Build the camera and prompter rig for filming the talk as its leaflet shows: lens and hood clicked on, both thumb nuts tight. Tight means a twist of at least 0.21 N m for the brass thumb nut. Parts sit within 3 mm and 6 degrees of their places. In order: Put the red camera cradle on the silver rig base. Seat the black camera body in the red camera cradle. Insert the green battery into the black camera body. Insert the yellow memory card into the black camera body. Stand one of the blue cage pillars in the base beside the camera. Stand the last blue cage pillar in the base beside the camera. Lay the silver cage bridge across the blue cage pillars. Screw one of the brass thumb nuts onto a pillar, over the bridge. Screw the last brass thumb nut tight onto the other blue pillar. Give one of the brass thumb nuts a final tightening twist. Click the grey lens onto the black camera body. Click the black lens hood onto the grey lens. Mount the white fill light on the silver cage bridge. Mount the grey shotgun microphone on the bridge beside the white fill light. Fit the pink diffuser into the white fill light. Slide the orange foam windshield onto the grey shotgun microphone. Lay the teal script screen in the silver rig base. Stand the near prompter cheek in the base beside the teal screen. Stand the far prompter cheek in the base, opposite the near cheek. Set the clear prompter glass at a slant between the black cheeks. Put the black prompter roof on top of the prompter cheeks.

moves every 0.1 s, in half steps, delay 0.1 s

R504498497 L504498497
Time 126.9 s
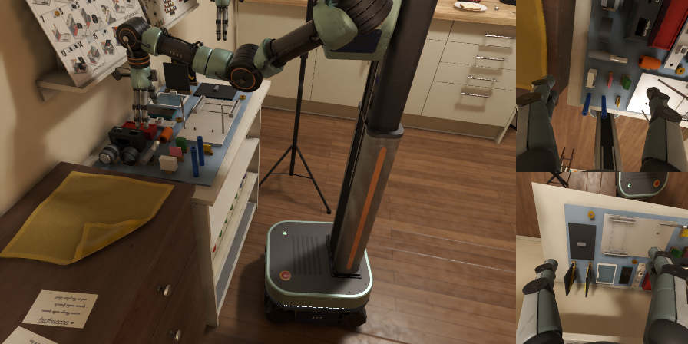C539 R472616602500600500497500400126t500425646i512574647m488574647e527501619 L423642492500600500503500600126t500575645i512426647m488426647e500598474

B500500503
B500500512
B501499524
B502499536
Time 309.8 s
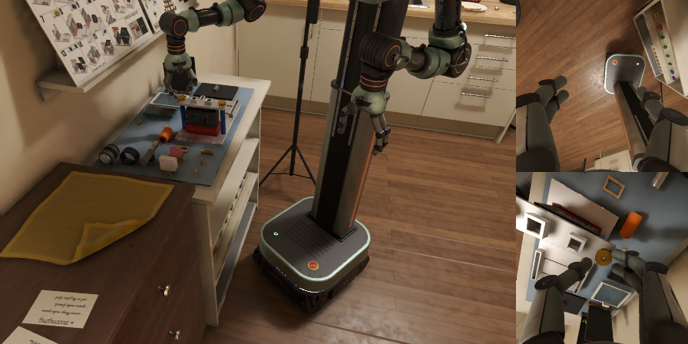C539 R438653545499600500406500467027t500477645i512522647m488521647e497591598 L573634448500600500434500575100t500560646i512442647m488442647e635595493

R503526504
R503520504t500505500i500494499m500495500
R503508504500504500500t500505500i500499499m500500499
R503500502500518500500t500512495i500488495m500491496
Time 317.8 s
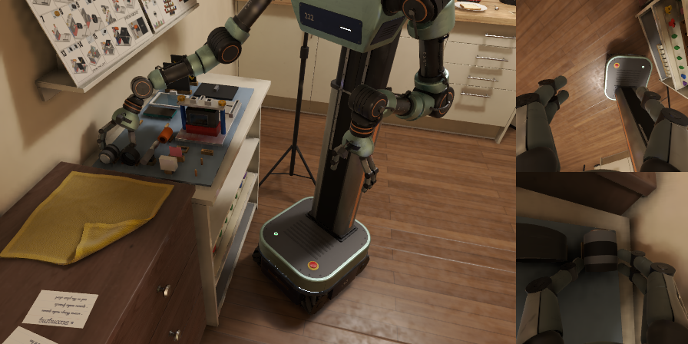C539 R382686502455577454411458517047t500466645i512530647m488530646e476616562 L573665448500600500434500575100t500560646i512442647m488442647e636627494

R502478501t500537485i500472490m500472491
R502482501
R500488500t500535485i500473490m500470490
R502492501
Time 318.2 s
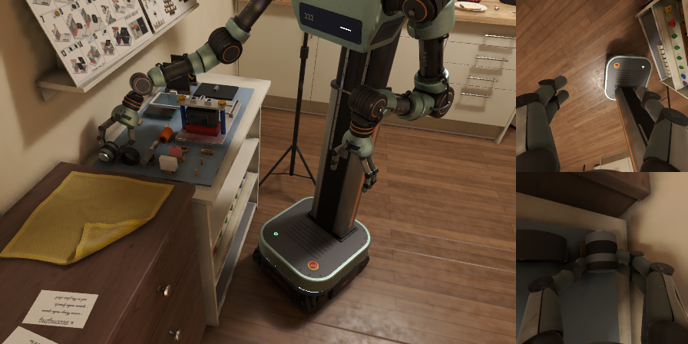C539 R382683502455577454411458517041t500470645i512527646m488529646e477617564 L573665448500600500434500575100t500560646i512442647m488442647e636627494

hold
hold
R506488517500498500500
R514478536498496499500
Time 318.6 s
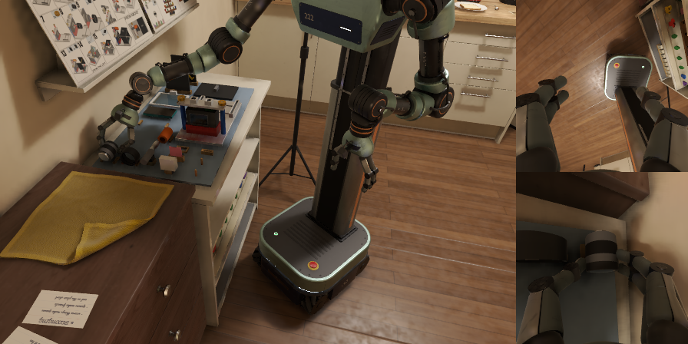C539 R382682502455577454411458517041t500470645i512527646m488529646e477617564 L573666448500600500434500575100t500560646i512442647m488442647e636627494

R531468552497490501500
R552462554496484500500
R577464539494478499500
R591468517494474499500
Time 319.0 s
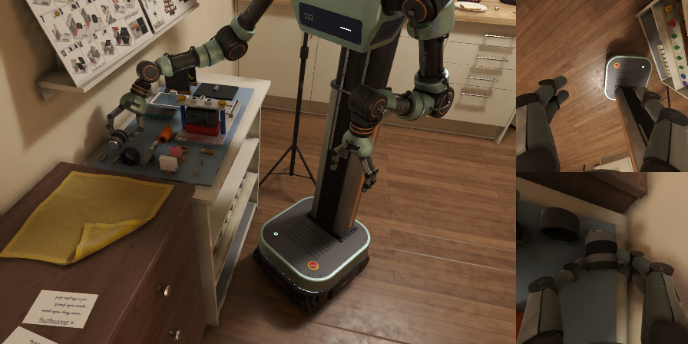C539 R393675513461576448409459508041t500470645i512527646m488529646e484620584 L573665449500600500434500575100t500560646i512442647m488442647e636627493

R591466498494476499500
R579460490494480499500
R555462487497486498500
R533470491498492499500
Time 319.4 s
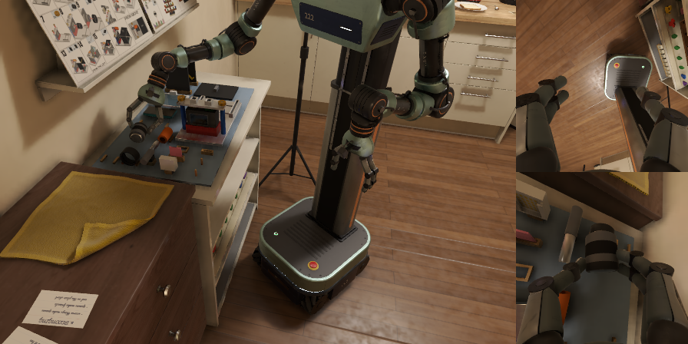C539 R408669512469574441409459497041t500470645i512527646m488529646e489621594 L573666448500600500434500575100t500560646i512442647m488442647e635627493

R515482494
hold
hold
B500500499
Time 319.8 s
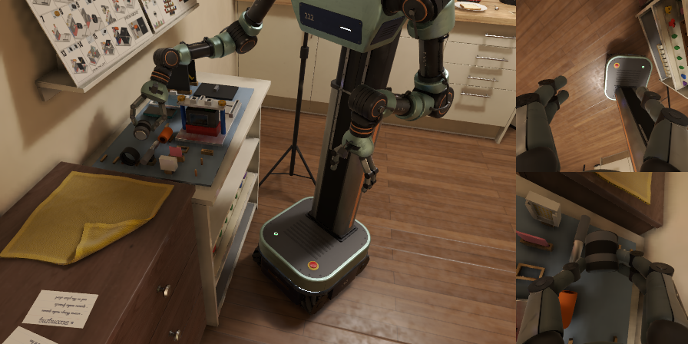C539 R411666511471574440409460495041t500470645i512527646m488529646e490620596 L573666448500600500434500575100t500560646i512442647m488442647e635627493

B500500492
B501500478
B502501463
R502498501 B502501450
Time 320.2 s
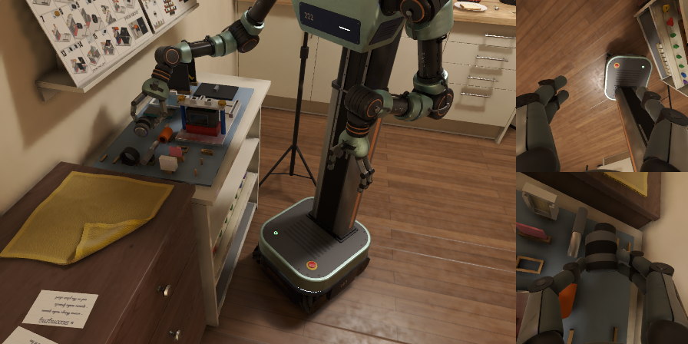C539 R409666521467574442409460500041t500470645i512527646m488529646e493620601 L568665449500600500438500579100t500560646i512442647m488442647e633627490

B502501439
B502501431
B502502428
B503501428
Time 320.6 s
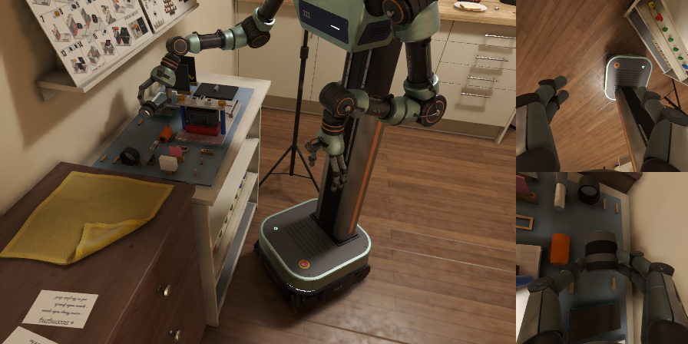C539 R408666549458574448410460516041t500470645i512527646m488529646e503620612 L553666451500600500452500588100t500560646i512442647m488442647e625627482

B503501432
B502501441
B501501450
B501501464
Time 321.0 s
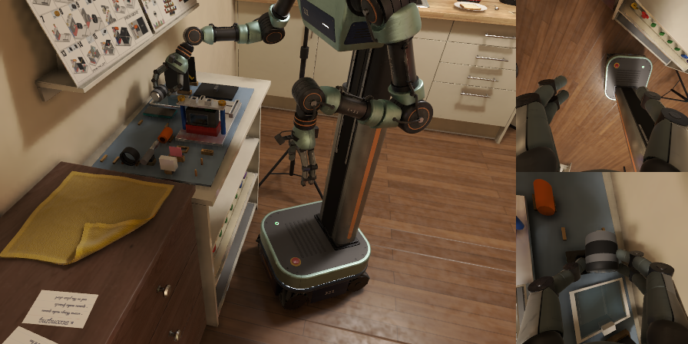C539 R413667580448574457415460533041t500470645i512527646m488529646e519620624 L536666456500600500470500595100t500560646i512442647m488442647e612627473

B501501480
hold
hold
hold
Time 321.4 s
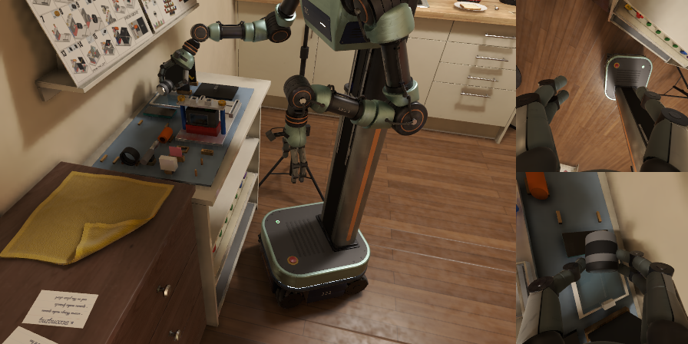C539 R416666588446574460416460537041t500470645i512527646m488529646e525620628 L532665458500600500475500597100t500560646i512442647m488442647e608627470

hold
hold
R519500490499498502500
R538502478499494502500
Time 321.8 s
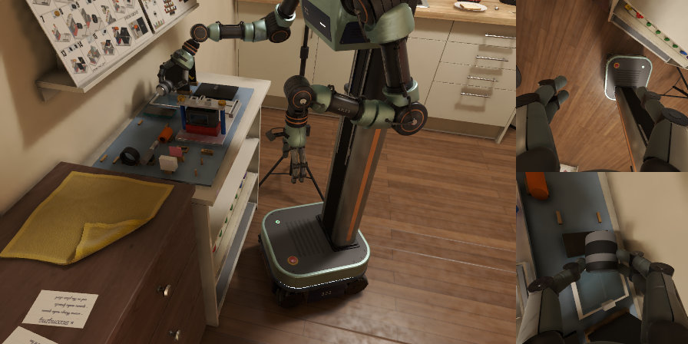C539 R416666588446574460416459537041t500470645i512527646m488529646e525620628 L532665458500600500475500597100t500560646i512442647m488442647e608627470

R562506464496488503500
R579508453494482503500
R591510448494478503500
R592508446494476503500
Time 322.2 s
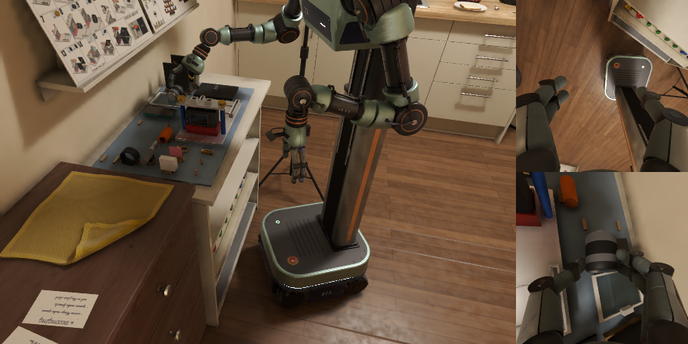C539 R432669578450571451413459528041t500470645i512527646m488529646e537621630 L532665458500600500475500597100t500560646i512442647m488442647e608627470

R592508446493478505500
R590508445493480505500
R588508446
R578508452497494501500
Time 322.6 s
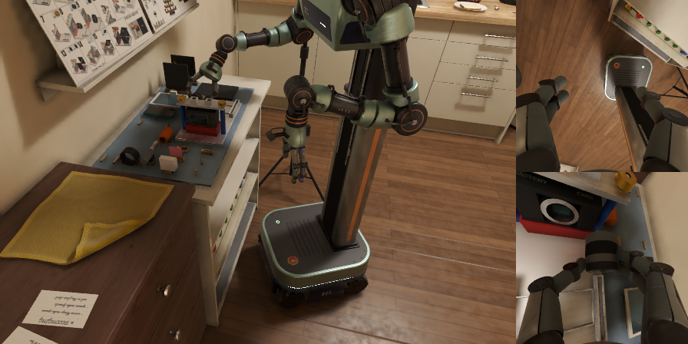C539 R449671568455568442412457518041t500470645i512527646m488529646e548622630 L532665458500600500475500597100t500560646i512442647m488442647e608627470

R559506464
R536502477
R518500489500500500500
hold
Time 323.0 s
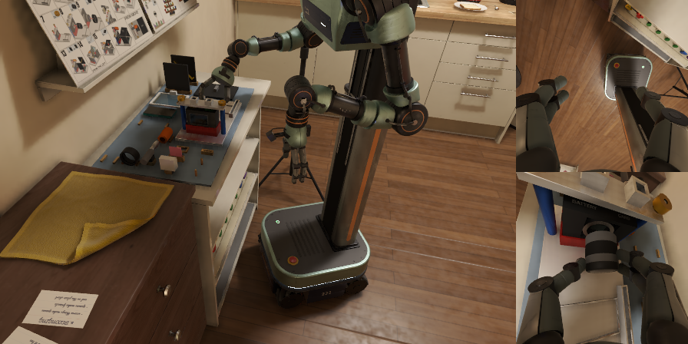C539 R460672561456568441411457517041t500470645i512527646m488529646e559624625 L532665458500600500475500597100t500560646i512442647m488442647e608627470

hold
hold
hold
R500498491498500499500
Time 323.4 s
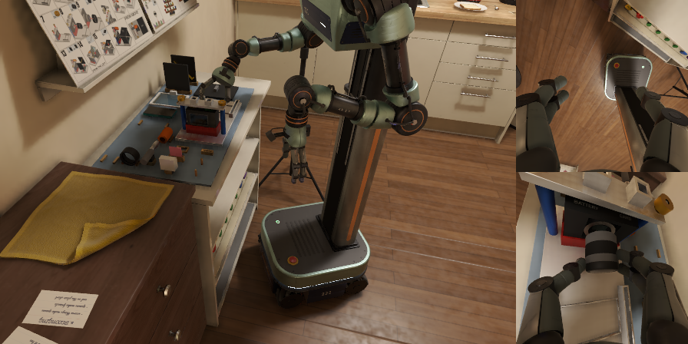C539 R460672561456568441411457517041t500470645i512527646m488529646e560624625 L532665458500600500475500597100t500560646i512442647m488442647e608627470

R500500484499500497500
R498500483
R499498486
R500496491
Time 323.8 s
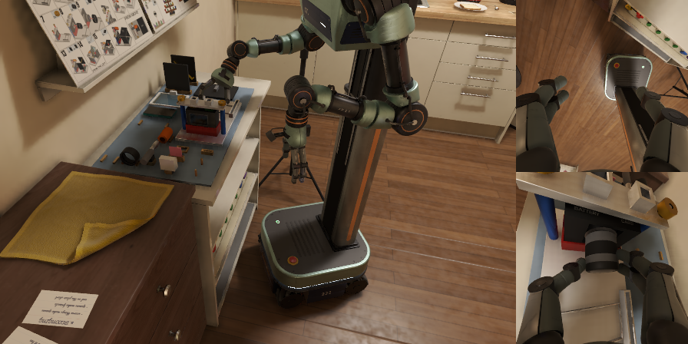C539 R460672558456568441411458518041t500470645i512527646m488529646e559626620 L532666458500600500475500597100t500560646i512442647m488442647e608627470

hold
R501498498
hold
hold
R500498496
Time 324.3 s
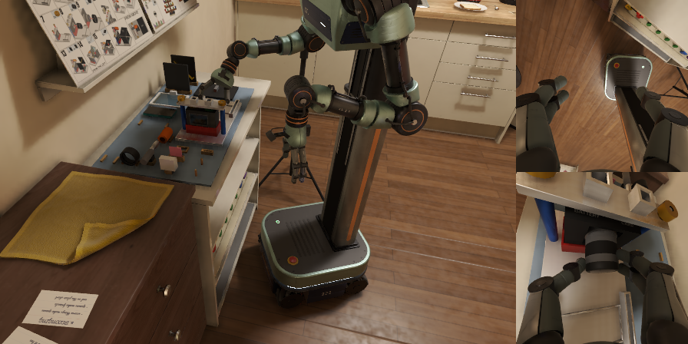C539 R460672558456568441411458518041t500470645i512527646m488529646e560626620 L532665458500600500475500597100t500560646i512442647m488442647e608627470

R500500491503500499500
R499500490505500498500
R500500488505500498500
R499502486
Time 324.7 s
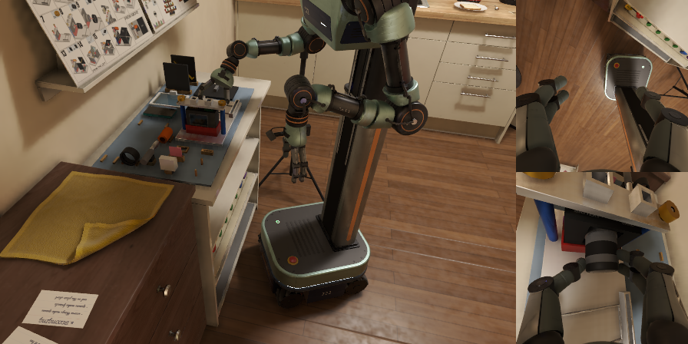C539 R460672557457570443411458517041t500470645i512527646m488529646e559627618 L532665459500600500475500597100t500560646i512442647m488442647e608627470

R499504486503500499500
R499504486503500499500
R497504485503500499500
R498504483
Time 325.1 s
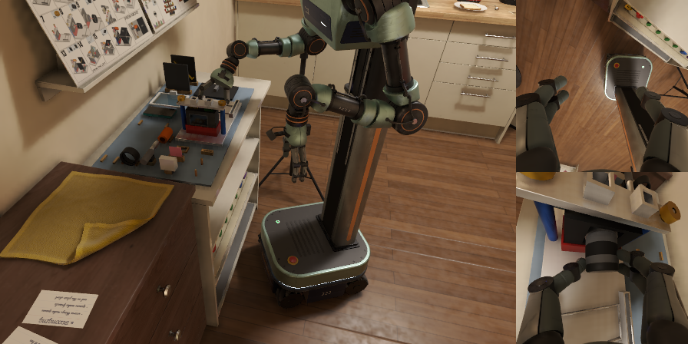C539 R460672557456571444411458516041t500471644i512527646m488529646e560628616 L532665459500600500475500597100t500560646i512442647m488442647e608627470

Rm500471491
R499506486501500498500
R497508485
hold
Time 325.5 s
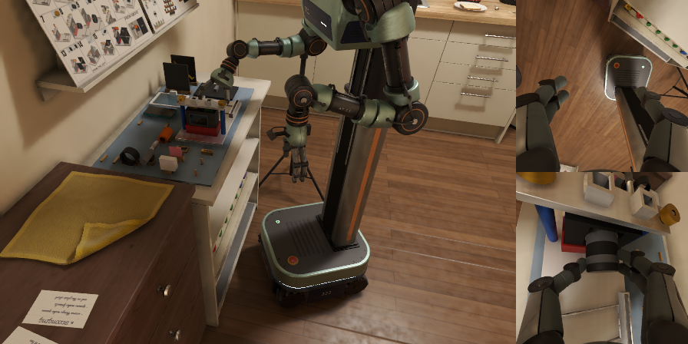C539 R460672556456571445411457516041t500471644i512528646m488530646e560628615 L532665459500600500475500597100t500560646i512442647m488442647e608627470

R497508485501498498500
hold
hold
R500506496494500499500
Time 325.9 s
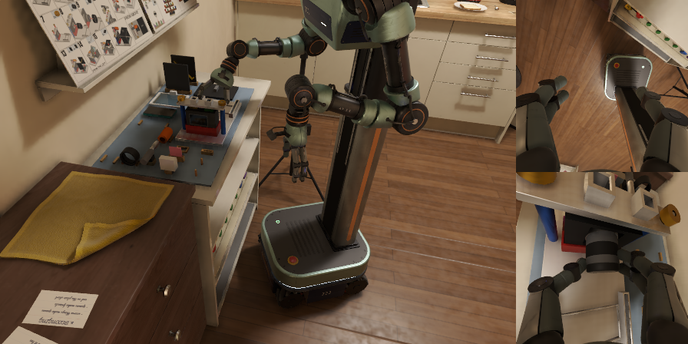C539 R460672556456571445411457516041t500471644i512528646m488530646e560628614 L532665459500600500475500597100t500560646i512442647m488442647e608627470

R502502505488500500500
R501502510491498500500
R502500513
hold
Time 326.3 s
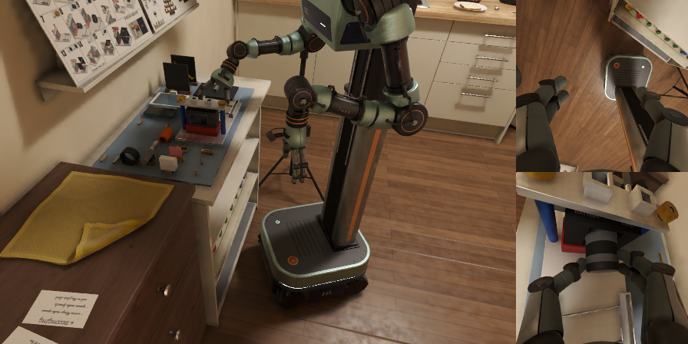C539 R460672557456568441411458517041t500471644i512527646m488530646e560626620 L532666458500600500475500597100t500560646i512442647m488442647e608627470

R503496506
hold
hold
R502498497t500527490i500480494m500478494
R500498491t500510498i500493499m500492499
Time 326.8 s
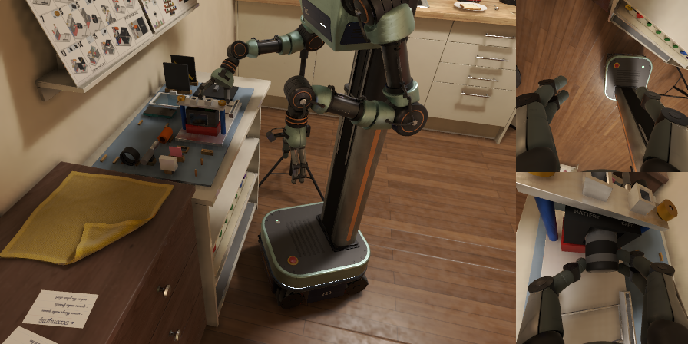C539 R460672558456568441411458518041t500471644i512527646m488529646e559626620 L532666458500600500475500597100t500560646i512442647m488442647e608627470

R501498494500500500500t500499500i500501500m500501500
Rt500498500i500502500m500502500
Rt500497500i500503500m500503500
R501496498t500497500i500504500m500503500
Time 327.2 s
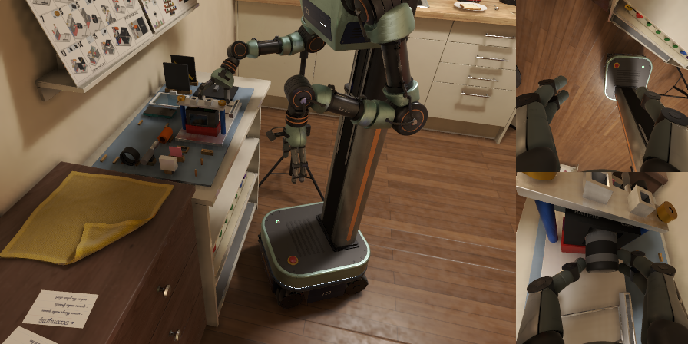C539 R460672557456568441411458518045t500468645i512529646m488532647e560626619 L532665458500600500475500597100t500560646i512442647m488442647e608627470

R506480506t500494500i500507500m500505500
R510462515i500505500m500503500
R503450523497502498500t500493501i500508500m500506500
R488446530496506495500
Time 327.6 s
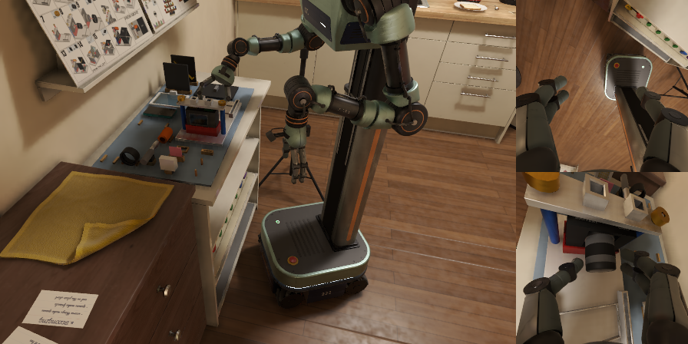C539 R461667559456568441411458518056t500463645i512535646m488536647e559623627 L532666458500600500475500597100t500560646i512442647m488442647e608627470

R453456535493510492500
R420474540489512487500
R400494543487514486500
R397510541487516486500
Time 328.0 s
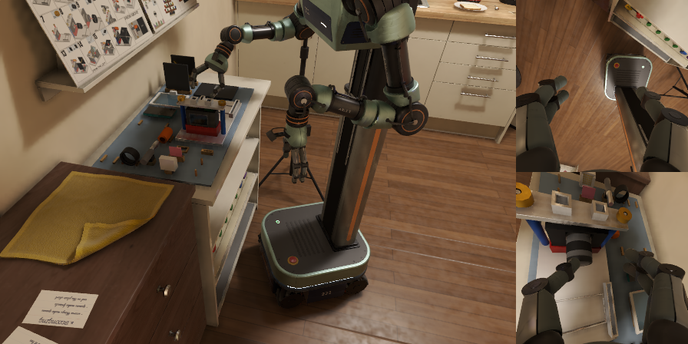C539 R449659567457567440410467527064t500459646i512540646m488540647e543619635 L532665458500600500475500597100t500560646i512442647m488442647e608627470

R398524534487516486500
R402534527487516486500
R407540519492512491500
R416538510497508494500
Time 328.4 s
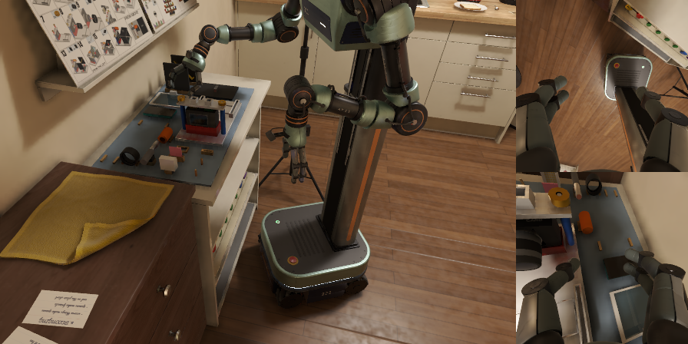C539 R429664573458566438410479539064t500459646i512540646m488540647e531621629 L532665458500600500475500597100t500560646i512442647m488442647e608627470

R436528503499504497500
R462518499
R484508500
hold
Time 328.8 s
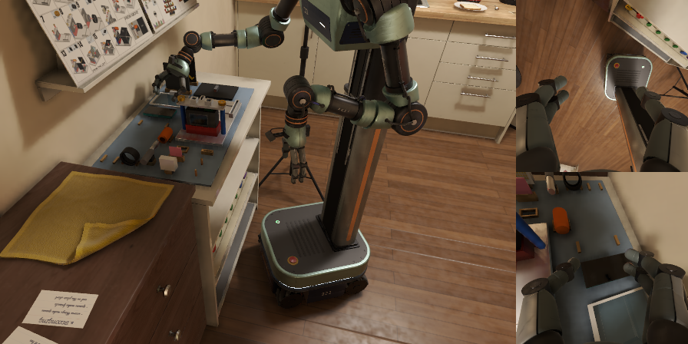C539 R414671574458566438411482542064t500459646i512540646m488540647e517622618 L532666458500600500475500597100t500560646i512442647m488442647e608627470

hold
hold
R501498498
B500500508
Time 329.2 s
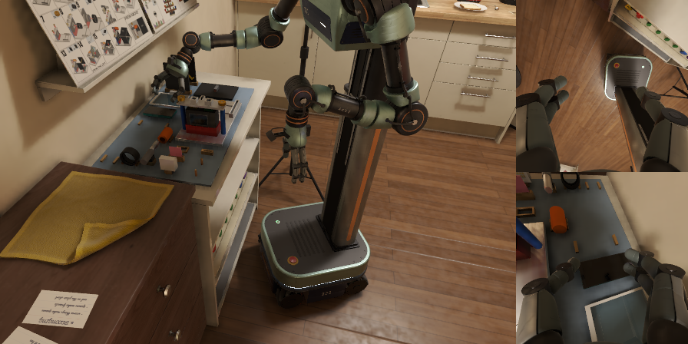C539 R414671575457566438411482542064t500459646i512540646m488540647e517623618 L532665458500600500475500597100t500560646i512442647m488442647e608627470

B500501522
B500502537
B500503550
B500503562
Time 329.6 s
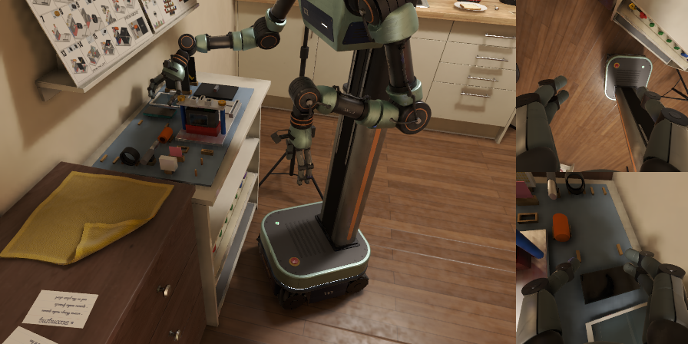C539 R412672565461566436409482537064t500459646i512540646m488540647e513623614 L536665456500600500469500595100t500560646i512442647m488442647e612627471

B500503567
B500504572
B500504571
B500503569
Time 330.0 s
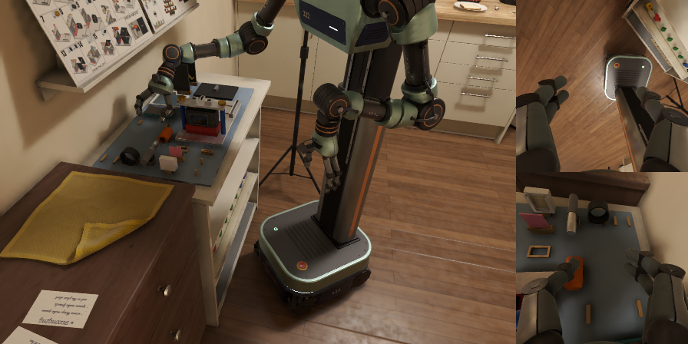C539 R410671530474566430403482518064t500459646i512540646m488540647e499623599 L553666448500600500452500587100t500560646i512442647m488442647e624627478

B500502558
B500502548
B500502535
B500501519
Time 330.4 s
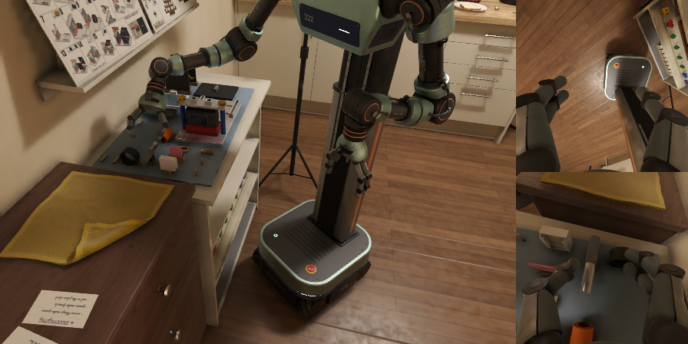C539 R414671499487566426402482501064t500459646i512540646m488540647e489623583 L570666443500600500437500577100t500560646i512442647m488442647e634627486

hold
hold
hold
hold
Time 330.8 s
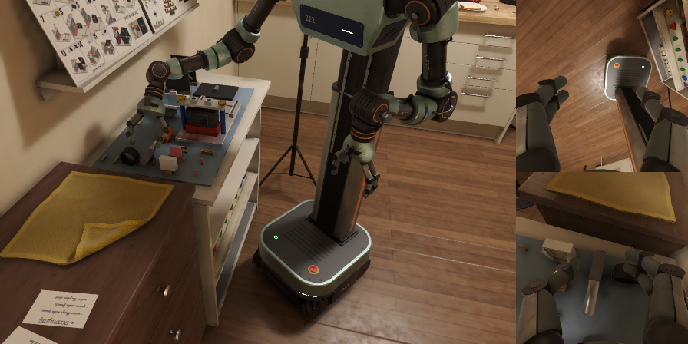C539 R415671493490566426402482497064t500459646i512540646m488540647e488623579 L573666443500600500434500575100t500560646i512442647m488442647e635627488

hold
hold
R484500507498506492500
R464504514496514482500
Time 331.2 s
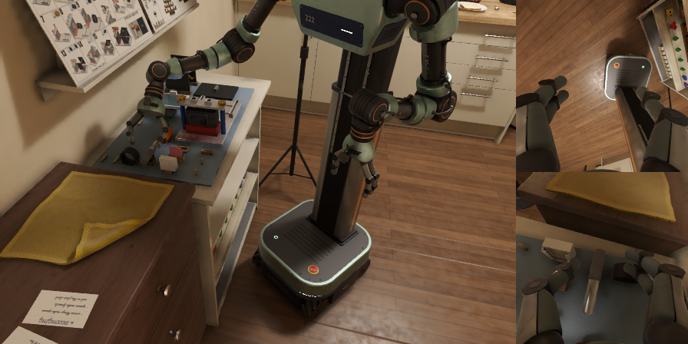C539 R414672494490566426401484499064t500459646i512540646m488540647e487622579 L573666443500600500434500575100t500560646i512442647m488442647e635627488

R444508521493524471500
R436514524492528466500
R448516519492522473500
R471516511497512485500
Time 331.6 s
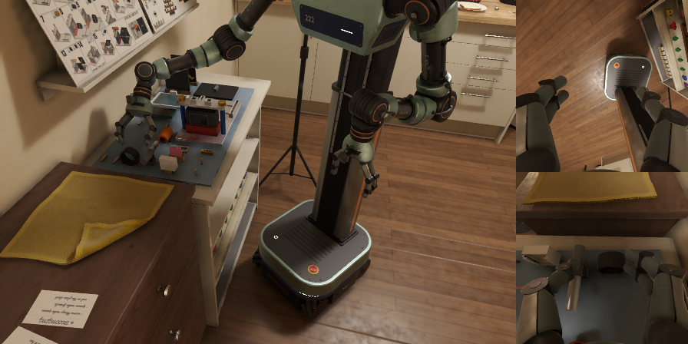C539 R403674498491564424401504515064t500459646i512540646m488540647e480618575 L572666443500600500434500575100t500560646i512442647m488442647e635627488

R488508505
R499500502
hold
hold
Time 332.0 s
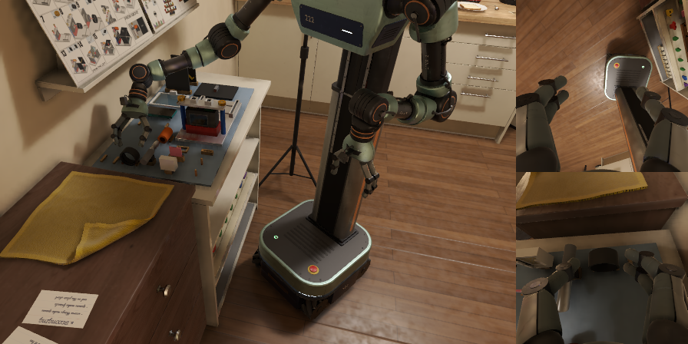C539 R400676499492564424402509518064t500459646i512540646m488540647e476616571 L573665443500600500434500575100t500560646i512442647m488442647e635627488

hold
R499512493
R500524488500502500500
R499528486
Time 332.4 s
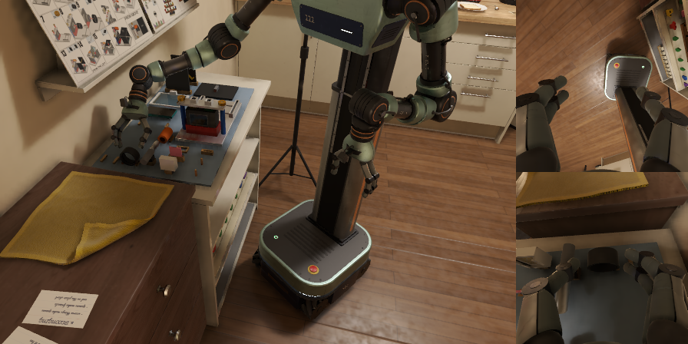C539 R399679498491564424402509519064t500459646i512540646m488540647e475616569 L573665443500600500434500575100t500560646i512442647m488442647e635627488

R501528487t500504500i500496500m500496500
R500524488500500500500t500505500i500495500m500495500
R500518491t500505500m500495500
R500508496t500505500i500495500m500495500
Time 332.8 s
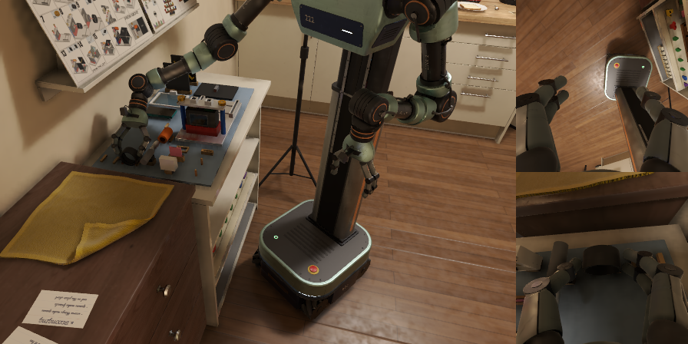C539 R399685495491564424402509519057t500463646i512537646m488536647e473614562 L573666443500600500434500575100t500560646i512442647m488442647e635627488

Rt500505500i500495500m500495500
R502498501t500500499m500499500
Ri500499500
R502490501t500515497i500491499m500489498
R502480501t500529492i500481496m500479495
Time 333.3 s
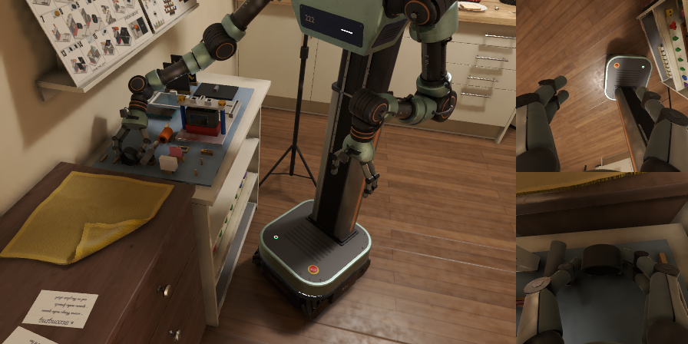C539 R399685495491564424402509519054t500463645i512533646m488535647e473614562 L573665443500600500434500575100t500560646i512442647m488442647e635627488

R502478501t500538485i500472491m500470491
R504484500t500536486
R504490500t500536486i500471491m500469490
Rm500468490
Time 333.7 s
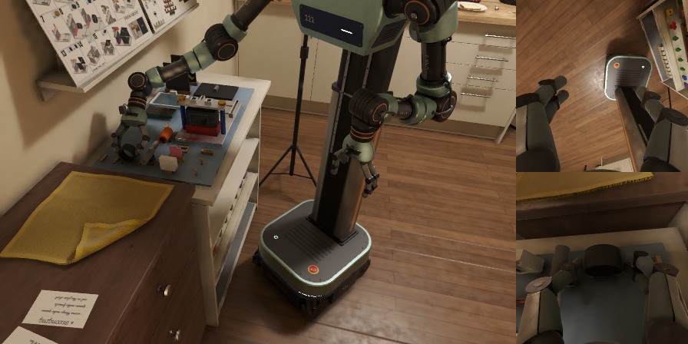C539 R399682495491564424402509519050t500467645i512533646m488535647e474615564 L573665443500600500434500575100t500560646i512442647m488442647e635627488

R502496501
hold
R502494501
R506486510
R511472518
